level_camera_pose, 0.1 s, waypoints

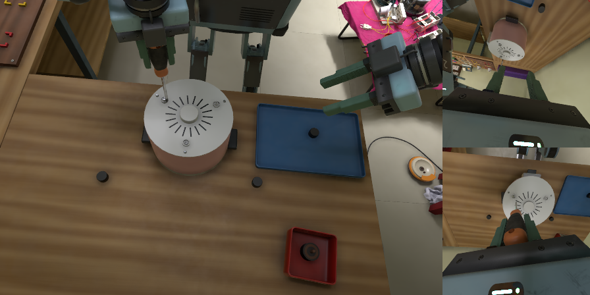R -85 426 359, 0 100 0, 97 0 25, 33. L 217 406 279, -71 71 3, -6 -1 -100, 46. Base. Camera 730, 6 92 40, 100 -7 0
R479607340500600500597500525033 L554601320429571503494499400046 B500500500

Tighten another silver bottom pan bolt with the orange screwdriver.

R477607343500600500566500575000 L554601320429571503495500400046
